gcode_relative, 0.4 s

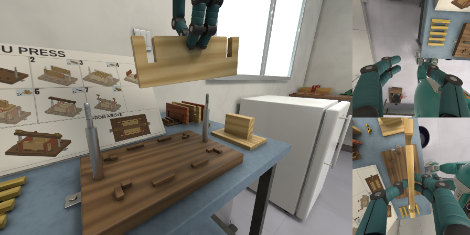R 363 -226 245, -5 -11 -99, -98 17 3, 5, tips 0 -12 144, 12 10 146, -12 10 146. L 375 242 274, 0 0 -100, 0 -100 0, 44, tips 0 31 146, 12 -30 147, -12 -30 147. Base. Head -36 15. Camera 176 -55 179, 78 -57 -26, -59 -81 0

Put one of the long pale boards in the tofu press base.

T1 G91 G1 X-14.9 Y32.1 Z-46.8 A-0.3 B0.5 C7.2 S0.0
T1 M100 (thumb) 0.0 -0.3 1.7
T2 G91 G1 X0.0 Y0.0 Z0.0 A0.0 B0.0 C0.0 S44.5
